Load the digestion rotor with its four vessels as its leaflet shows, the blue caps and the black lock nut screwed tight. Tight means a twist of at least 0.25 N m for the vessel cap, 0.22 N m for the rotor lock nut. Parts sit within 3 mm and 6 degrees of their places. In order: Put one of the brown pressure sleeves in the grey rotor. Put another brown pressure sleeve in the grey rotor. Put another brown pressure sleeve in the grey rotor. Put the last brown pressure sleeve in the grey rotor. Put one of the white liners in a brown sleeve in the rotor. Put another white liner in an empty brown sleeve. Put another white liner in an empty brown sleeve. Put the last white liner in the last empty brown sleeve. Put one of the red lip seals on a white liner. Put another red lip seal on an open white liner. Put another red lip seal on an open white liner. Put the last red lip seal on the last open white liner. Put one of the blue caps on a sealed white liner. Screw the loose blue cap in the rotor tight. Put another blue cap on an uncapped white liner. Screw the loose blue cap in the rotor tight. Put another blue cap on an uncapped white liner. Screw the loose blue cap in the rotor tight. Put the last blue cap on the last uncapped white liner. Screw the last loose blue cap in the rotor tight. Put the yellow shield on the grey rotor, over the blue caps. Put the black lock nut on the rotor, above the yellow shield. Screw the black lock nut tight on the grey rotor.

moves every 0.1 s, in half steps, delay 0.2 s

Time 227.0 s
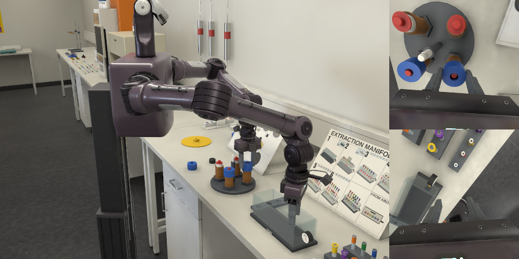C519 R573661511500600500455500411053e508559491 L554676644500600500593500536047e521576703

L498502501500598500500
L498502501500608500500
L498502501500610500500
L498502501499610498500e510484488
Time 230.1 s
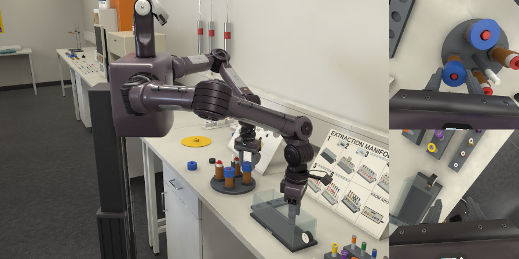C519 R573661511500600500455500411053e508559491 L554677644500600500420500559059e525565698

L496498500500476500500
L498498501500452500500
L498498501500424500500
L498498501500402500500
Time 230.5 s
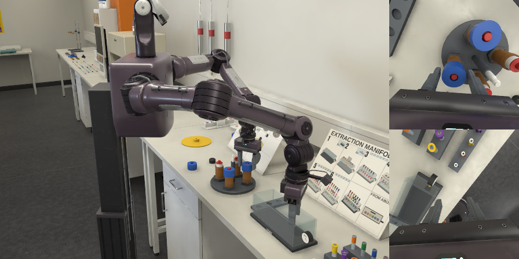C519 R573661511500600500455500411053e508559491 L554677644500600500413500549057e524566699

L499498503500392500500
L498498501500390500500
L498500501500390500500e497514504
L498500501502390499500
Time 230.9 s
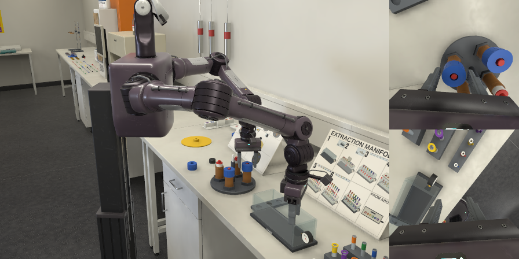C519 R573661511500600500455500411053e508559491 L555677644499600500403499477057e523571701

L497498499502390499500
L497498499500390500500
L498500501499392498500
L498498501499392498500e496512502
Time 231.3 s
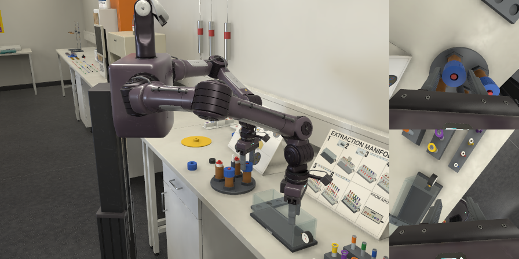C519 R573661511500600500455500411053e508559491 L555677644499600500461500408057e522574702

L496498502500390500500
L498500501500390500500
L497500499500390500500
L497498499500390500500
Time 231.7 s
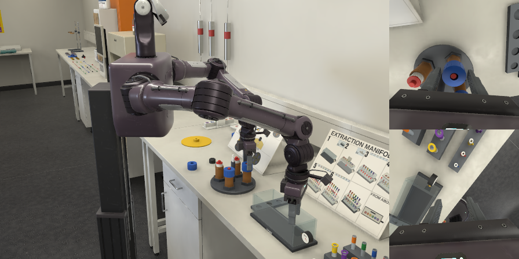C519 R573661511500600500455500411053e508559491 L555677644500600500542500409057e520578703

L498498501500390500500e501510497
L498498501500390500500
L498498501500390500500
L496500502500390500500
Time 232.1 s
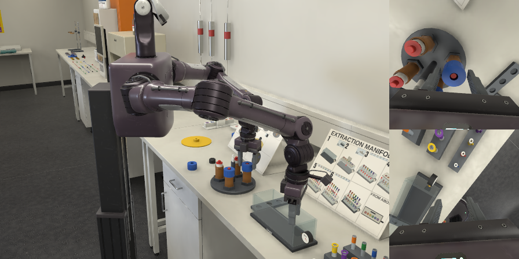C519 R573661511500600500455500411053e508559491 L555677644500600500596500470057e519581704

L496500502500390500500
L497498499500390500500e504506494
L497498499500392500500e508492494
L498498501500392500500
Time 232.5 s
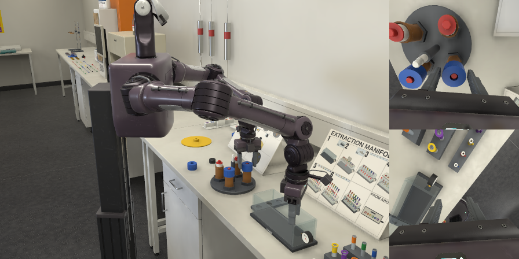C519 R573661511500600500455500411053e508559491 L554677644500600500591500542057e518583704

L498500501500390500500
L498500501500394500500e499510498
L497498499500414500500
L497498499500438500460
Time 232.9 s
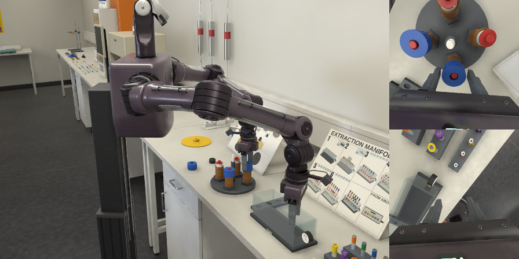C519 R573661511500600500455500411053e508559491 L555677644500600500521500598057e518584704

L498500501500466500460
L496500502500490500460
hold
hold
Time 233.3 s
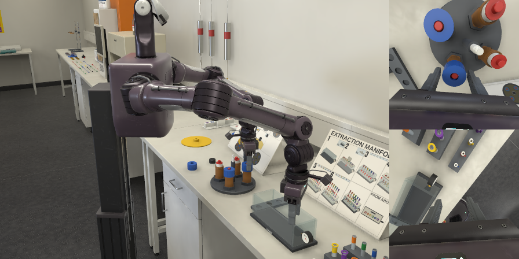C519 R573661511500600500455500411053e508559491 L555677644500600500492500600057e518585704

L498498501500500500460
L498498501500504500490
L498498501500524500490
L498498501500548500490e511482495
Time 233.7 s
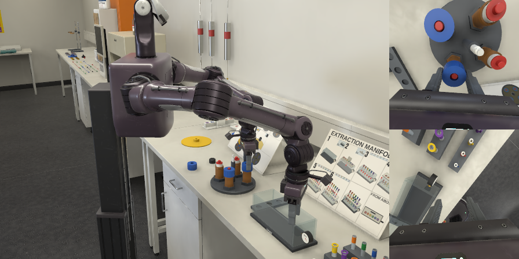C519 R573661511500600500455500411053e508559491 L554677644500600500492500600047e518585704

L498498501499578498500e514470493
L498498501500600500500
L498498501500608500500
L497498499500612500500e510484493
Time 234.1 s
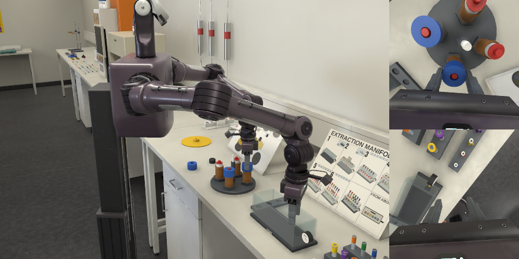C519 R573661511500600500455500411053e508559491 L554677644500600500537500593046e519581703

L497498499500612500500
L497498499500612500500
L497498499500612500500
L497498499500612500500e510480493
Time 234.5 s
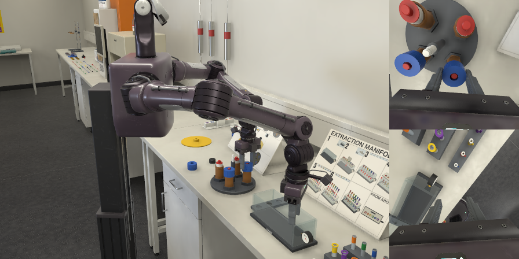C519 R573661511500600500455500411053e508559491 L555677644500600500597500524046e520578703

L496498502500612500500
L496498502500612500500
L496498502500612500500
L498498501500612500500
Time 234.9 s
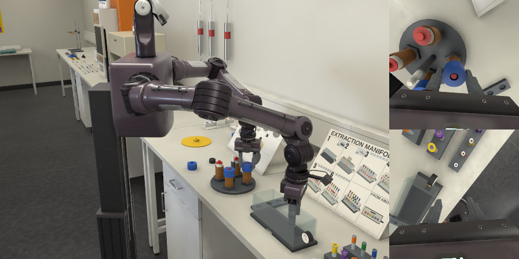C519 R573661511500600500455500411053e508559491 L555677644500600500582500443046e521574702

L498498501500612500500
L496498502500612500500
L496498502500610500500
L498498501502610499500
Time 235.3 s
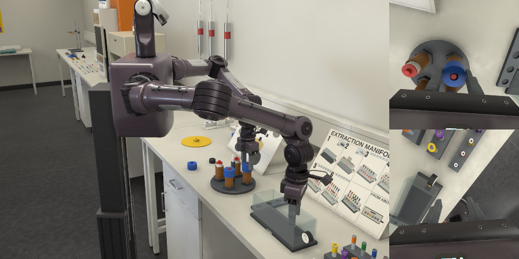C519 R573661511500600500455500411053e508559491 L555677644500600499522500402046e522572701

L498498501502612499500e512476485
L498498501500612500500
L498498501500612500500
L498498501502612499500
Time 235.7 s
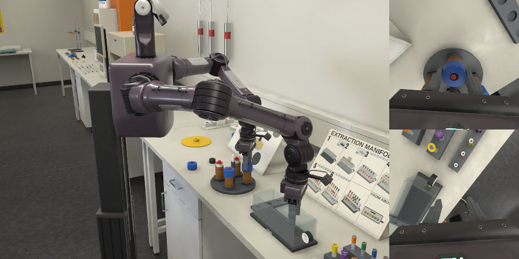C519 R573661511500600500455500411053e508559491 L555677644500600500442500419046e524567699

L498498501500612500500e505502493
L498498501500612500500
L496498502499612498500
L498498501499608498500
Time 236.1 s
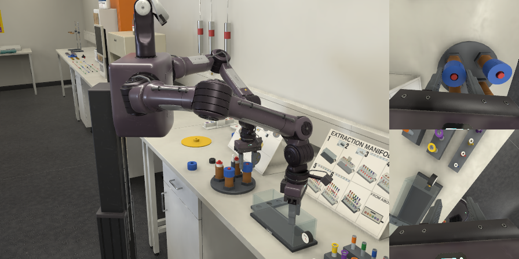C519 R573661511500600500455500411053e508559491 L554677644499600500400499501046e525566698

L498498501500588500500
L498498501502564499514
L498498501502534499510
L498498501500510500500
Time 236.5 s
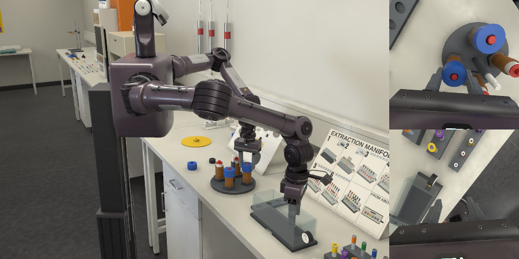C519 R573661511500600500455500411053e508559491 L554677644500600500419500559046e526563697

hold
hold
hold
hold
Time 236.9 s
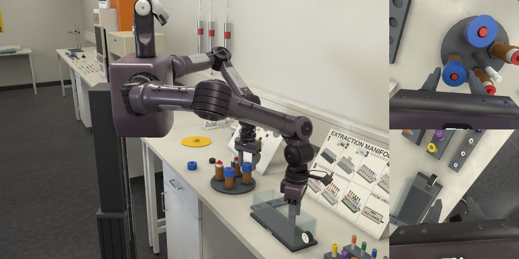C519 R573661511500600500455500411053e508559491 L555677644500600500425500566056e526563696

hold
L498500501500476500500
L498500501500450500500
L496498502500422500500
L496498502500400500500
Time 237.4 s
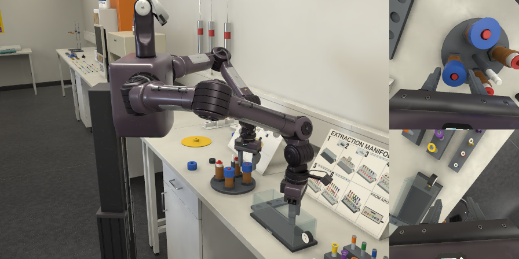C519 R573661511500600500455500411053e508559491 L555677644499600500410500544056e525564697

L497498499500392500500
L498500501500390500500
L498500501502388499500e500518500
L498500501502388499500
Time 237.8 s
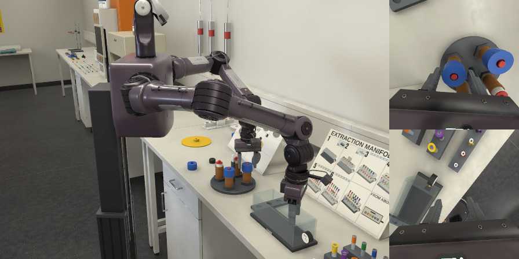C519 R573661511500600500455500411053e508559491 L555677644499600500403499475056e524569700

L498498501500390500500
L496498502499390498500
L496498500500390500500
L497500499500388500500e501514497
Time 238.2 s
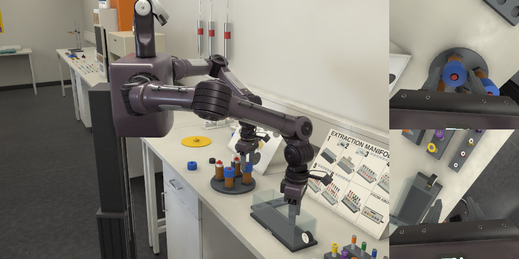C519 R573661511500600500455500411053e508559491 L554677644500600500464500407056e522573701

L500500500500388500500
L497498499500390500500
L496498502500390500500
L498498501502388499500
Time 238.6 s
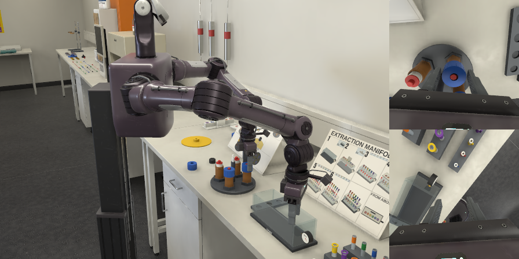C519 R573661511500600500455500411053e508559491 L554677644500600500546500411056e521576702

L498500501500388500500e502512495
L497500499500390500500
L498498501500390500500
L498498501500388500500
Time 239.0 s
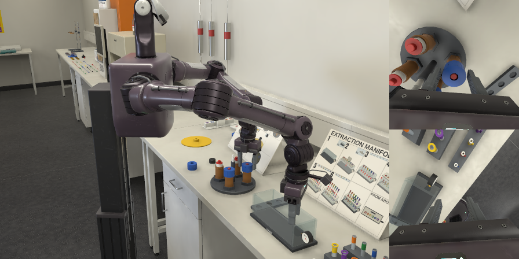C519 R573661511500600500455500411053e508559491 L555677644500600500597500476056e520579703

L496500502500388500500
L496500502500390500500e500512496
L498498501500390500500
L499498498500388500500
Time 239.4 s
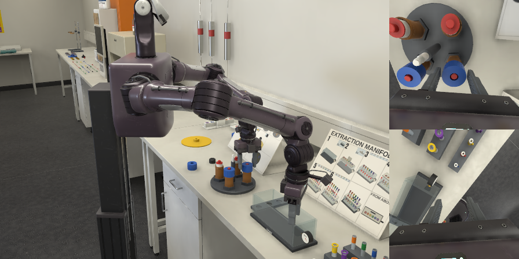C519 R573661511500600500455500411053e508559491 L554677644500600500588500547056e518583704

L497500499500388500500e506498495
L496498502500394500500
L498496501500414500500
L496500500500438500460
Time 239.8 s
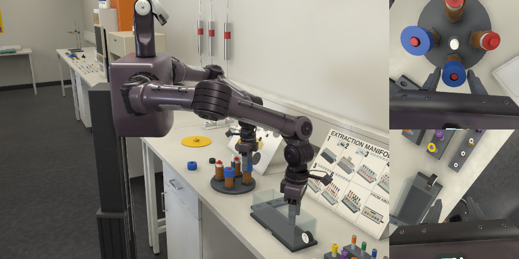C519 R573661511500600500455500411053e508559491 L555677644500600500524500597056e518584704

L497500499500466500460
L498498501500488500460
L498498501500498500460
L498498501500502500490
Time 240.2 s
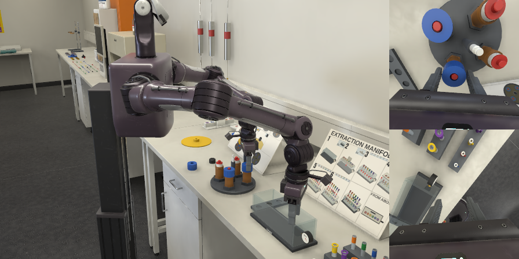C519 R573661511500600500455500411053e508559491 L555677644500600500494500600047e518585704

L498498501500502500490
L498498501500504500490
L498498501500524500500e505492497
L498498501500548500500
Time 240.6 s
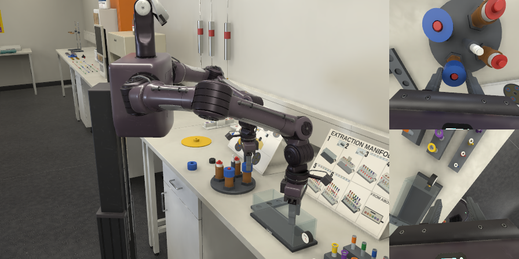C519 R573661511500600500455500411053e508559491 L555677644500600500496500600047e518585704

L498500501500578500500
L497500499499600498500
L497500499499610498500e509482495
L498500501500612500500
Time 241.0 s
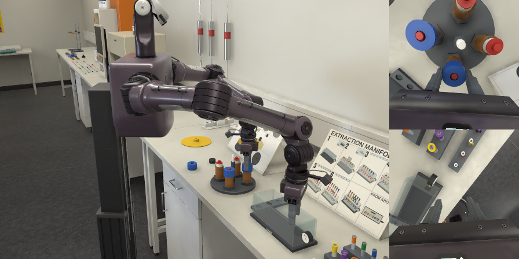C519 R573661511500600500455500411053e508559491 L555677644500600500548500588047e518583704

L498500501500612500500
L498500501500612500500
L498500501500612500500
L498500501500610500500e510482493
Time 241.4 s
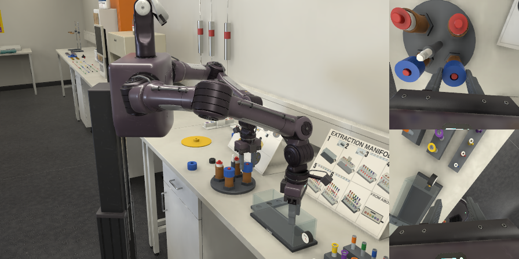C519 R573661511500600500455500411053e508559491 L555677644500600500599500511047e520580703

L496500502500612500500
L496500502500612500500
L498500501500612500500
L498500501500612500500e513480487
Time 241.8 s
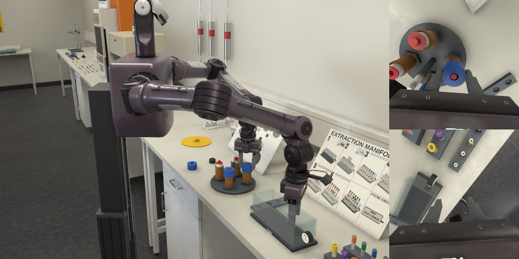C519 R573661511500600500455500411053e508559491 L555678644500600500581500441047e521576702

L496500502500612500500
L496500502499612498500
L498500501500612500500
L498500501500612500500
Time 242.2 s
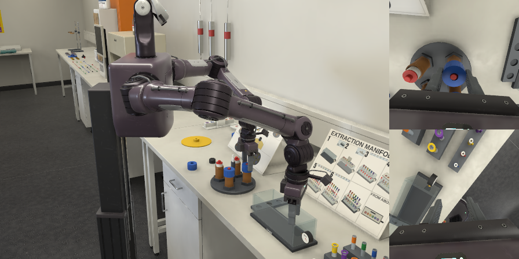C519 R573661511500600500455500411053e508559491 L554678644500600500509500400047e522572701

L498500501500610500500e512478485
L498500501500612500500
L498500501500612500500
L498500501500612500500e507494492
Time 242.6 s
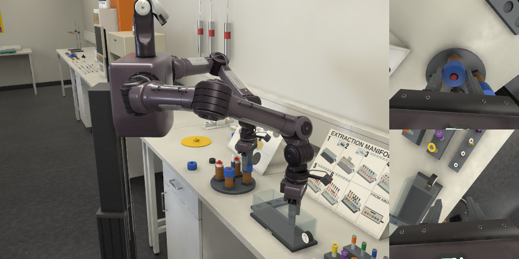C519 R573661511500600500455500411053e508559491 L555678644499600500431499427047e524568699

L498500501500612500500
L498500501500612500500e504500496
L498500501500612500500
L498500501500608500500e505498493
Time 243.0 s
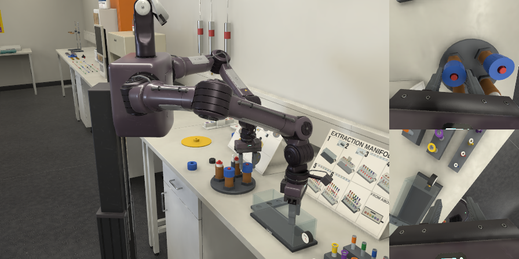C519 R573661511500600500455500411053e508559491 L555678644499600500400499504047e525566698

L498498501500588500500
L498498501500562500514
L498498501500534500510
hold
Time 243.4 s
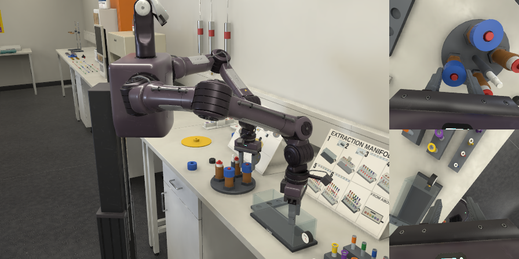C519 R573661511500600500455500411053e508559491 L555678644499600500423500564047e525565697

hold
hold
hold
hold
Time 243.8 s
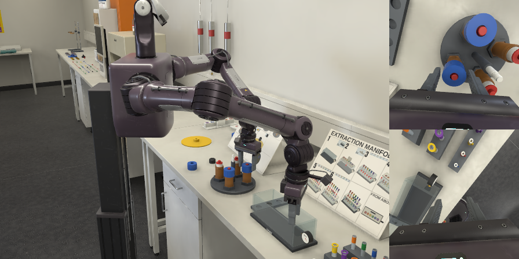C519 R573661511500600500455500411053e508559491 L555678644499600500427500568057e525565697

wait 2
L496500502500476500500
L496500502500448500500
L498500501500420500500
L498498501499396498500e500516504
L496498502500386500500
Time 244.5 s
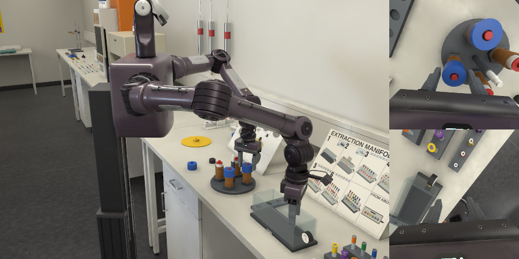C519 R573661511500600500455500411053e508559491 L554678644499600500411499546057e525567698

L497498499500386500500
L497500499500386500500
L498500501502386499500
L498498501502384499500
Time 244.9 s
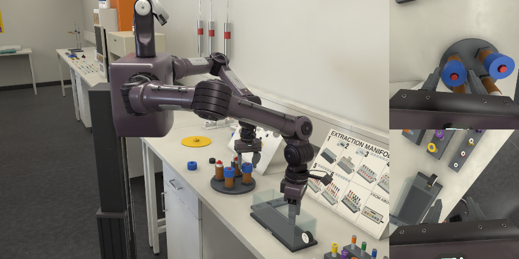C519 R573661511500600500455500411053e508559491 L555678644500600500407499464057e523571700

L496498502500386500500e496514504
L496500502500386500500
L497500499500386500500
L497498499499386498500
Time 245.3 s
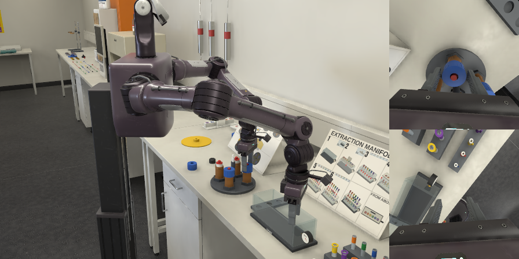C519 R573661511500600500455500411053e508559491 L555678644500600500468500405057e522575702

L498498501500386500500e499514498
L498500501500386500500
L498498501500384500500
L496498502500384500500
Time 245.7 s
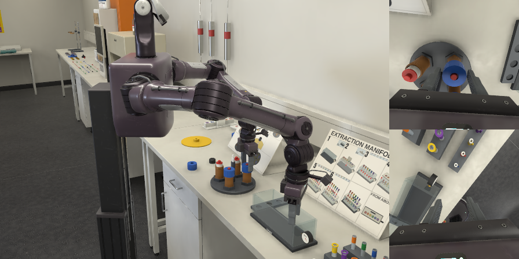C519 R573661511500600500455500411053e508559491 L555678644500600500561500421057e520579703

L498498501500386500500
L498500501500386500500e502510495
L498500501500384500500
L497498499500386500500
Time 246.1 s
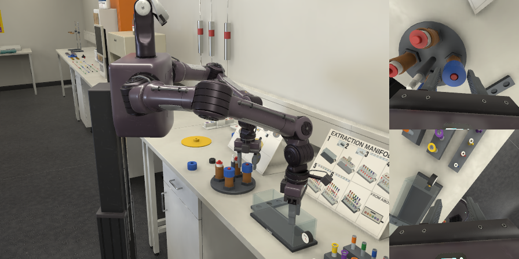C519 R573661511500600500455500411053e508559491 L554678644500600500599500485057e519582704

L496500500500390500500
L498498501500410500500
L498498501500436500460
L497498499500464500460
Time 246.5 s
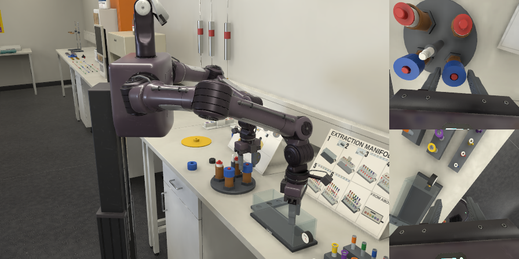C519 R573661511500600500455500411053e508559491 L554678644500600500577500563057e517585704

L497500499500488500460
hold
hold
L498498501500502500460
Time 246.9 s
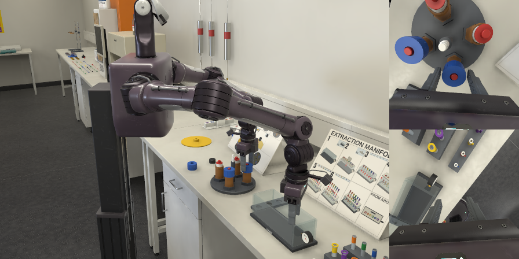C519 R573661511500600500455500411053e508559491 L555678644500600500561500579053e517586704

L498498501500504500490
L498498501500522500490
L498498501500548500490e509486495
L498498501500576500500
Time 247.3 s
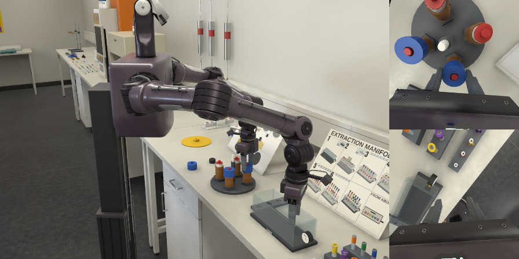C519 R573661511500600500455500411053e508559491 L555678644500600500564500577047e517586704

L497498499500596500500
L497498499500606500500
L496498502500608500500
L496498502500608500500
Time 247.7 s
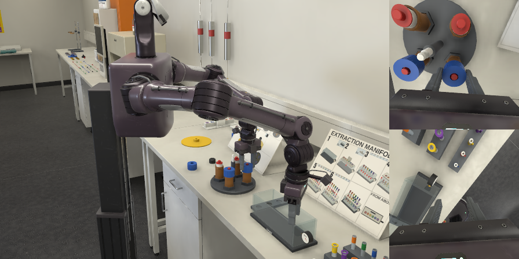C519 R573661511500600500455500411053e508559491 L555678644500600500596500526047e519583703

L496498502500608500500e510484493
L496498502500608500500
L498498501502608499500
L498498501502608499500
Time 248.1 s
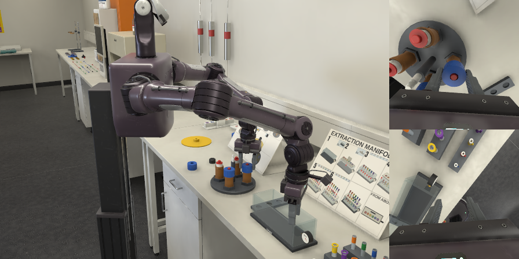C519 R573661511500600500455500411053e508559491 L555678644500600499585500447047e520580703

L498498501500608500500e512482489
L498498501500608500500
L498498501500608500500
L498498501500608500500
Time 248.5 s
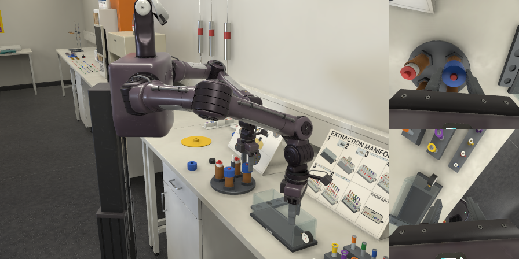C519 R573661511500600500455500411053e508559491 L555678644500600500519500402047e521577702

L496498502499608498500e509482491
L496498502499608498500
L498498501502606499500
L498498501502600499500
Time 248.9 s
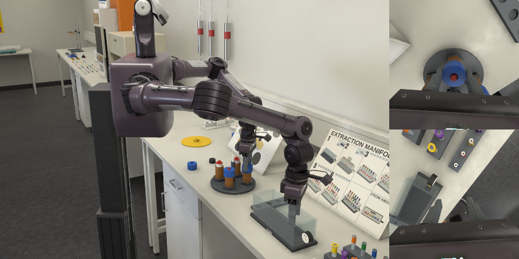C519 R573661511500600500455500411053e508559491 L554678644500600499441499419047e522573701

L498498501500590500500
L498498501500576500500e510484488
L498498501500562500500
L498498501500550500500
